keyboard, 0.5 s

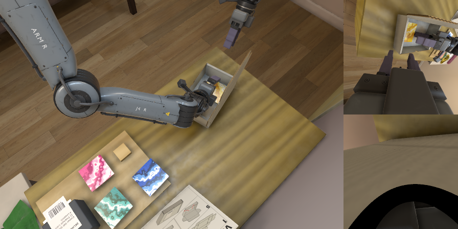R 132 758 444, 42 64 64, -36 77 -54, 94. L 200 655 590, -29 85 -45, -46 -53 -71, 40. Base. Camera 814, -3 91 41, 100 4 0

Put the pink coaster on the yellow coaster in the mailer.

R> a6 r9 s9 k1
